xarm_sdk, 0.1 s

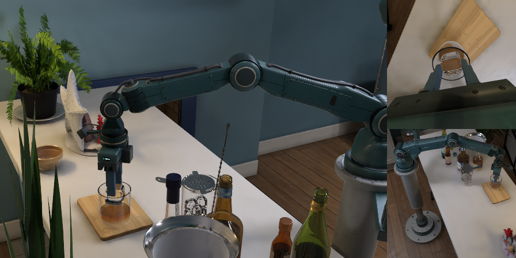R 621 207 114, 0 0 -100, 12 -99 0, 43. Camera 173 1200 776, 22 -88 -42, -96 -26 5
arm.set_servo_cartesian([620.7, 207.0, 114.3, 180.0, 0.0, 6.8])
arm.set_gripper_position(334)

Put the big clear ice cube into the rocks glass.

arm.set_servo_cartesian([620.6, 207.0, 97.8, 180.0, -0.1, 6.8])
arm.set_gripper_position(297)
